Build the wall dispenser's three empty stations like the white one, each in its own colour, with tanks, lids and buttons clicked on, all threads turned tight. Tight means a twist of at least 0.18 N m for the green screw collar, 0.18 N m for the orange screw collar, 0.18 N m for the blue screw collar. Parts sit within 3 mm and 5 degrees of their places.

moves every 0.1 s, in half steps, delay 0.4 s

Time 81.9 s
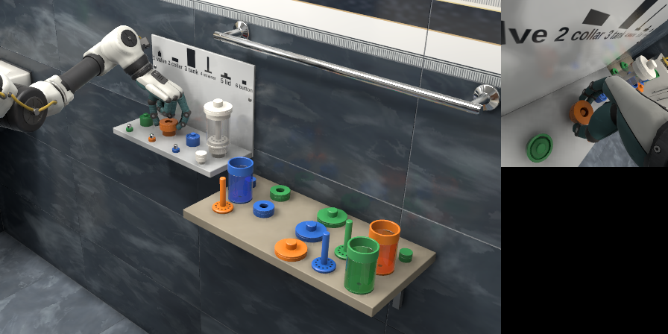C527 R454666632500600501598500479045t514517624i524576625m506577625r491540558l478541552e383633572

R497496500502378499500r500500503l500500502
R497496500500380500500r500500502
R497494500501382502500r500500502
R498494501501384502500l500499501
R500494500501386502500
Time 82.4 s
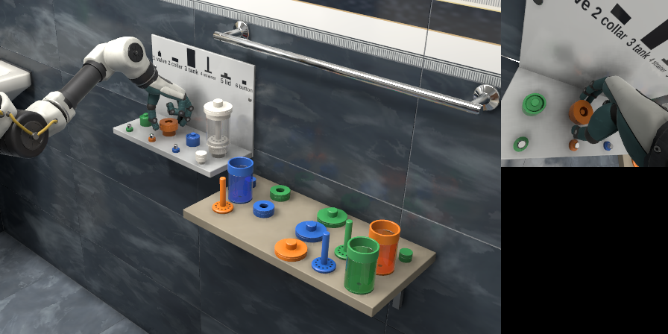C527 R454666631500600500586500551051t515514624i524580625m506580625r490541562l479540557e388641556

R499494498501394502500t500505500i500495500m500495500
R499492498501406502500
R497494500501418502500t500505500i500495500m500495500l501500500
R497494500501432502500t500504500i500496500m500495500
R496494498501456502500t500499500i500499500m500499500
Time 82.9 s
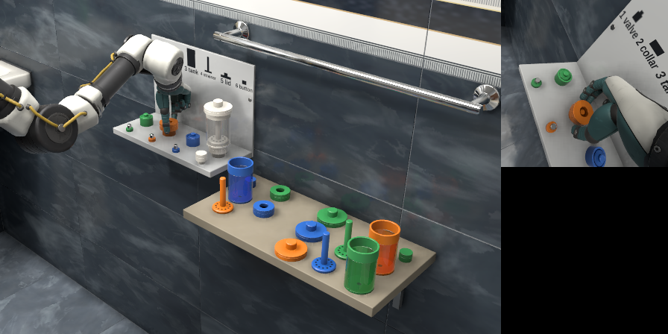C527 R454666631501600499502501600051t515514624i524580625m506580625r490540566l478539559e406633550

Rt500505499i499497499m500498499r500500499
Rt500511498i499495499m500496499r500500497l500500498
Rt500515498i499494499m500495499l501500497
Rm500495499r500500497
Rt500514498i499492499m500493498r500500497l501501497
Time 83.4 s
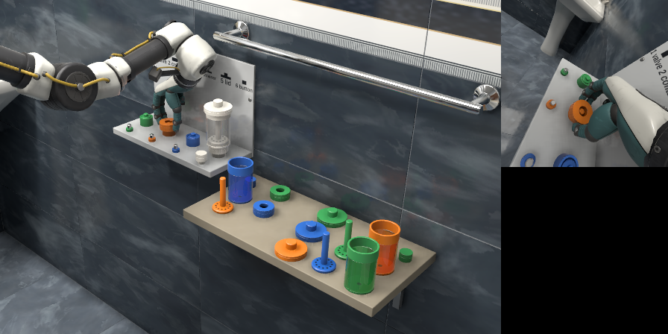C527 R454666632499600500434500575042t515517624i524574626m506574625r490540566l479539559e413616564

Rr500500497
R496494501r500500497l500500498
Rt500514497r500500497l500500498
hold
Rt500515497r500501497l500501498
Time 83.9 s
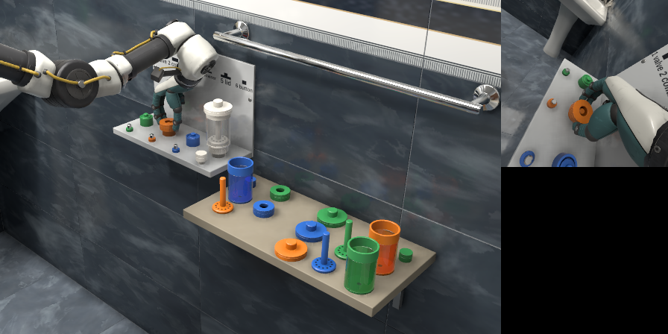C527 R454666631499600500433499574039t515520624i524574625m506574625r490540563l479539556e413616564

hold
hold
R496494498500518500500i500493499r500501499l500501499
R496494498500546500500
R496494498502566499500
R496494498502578499500r499501499l500501499
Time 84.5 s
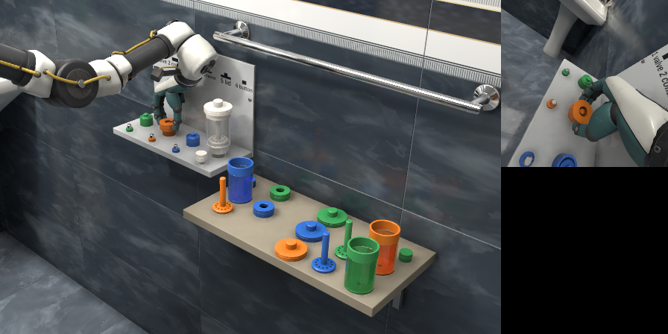C527 R454666631499600500433500574039t515519624i524573625m506573625r490541557l479540552e413616564

R494496499500594500500
R496496501500606500500
R496496501500612500500
R496496501500616500500
R496496501499618498500t504515497r500501500
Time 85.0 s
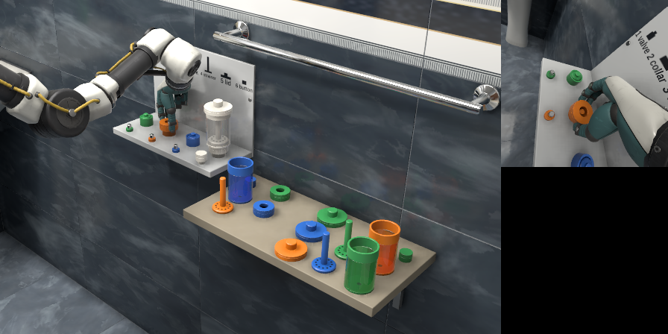C527 R454666631500600500474500597039t514519624i524573626m507574625r490542556l478542551e410628553

R496496501499618498500
R496496501499620498500
R496496501497622500500t503512498i499495499m499494499
R496496501497624500500t501504500i500498500m500498500
R496496501497620500500t499499500i500501500m500501500
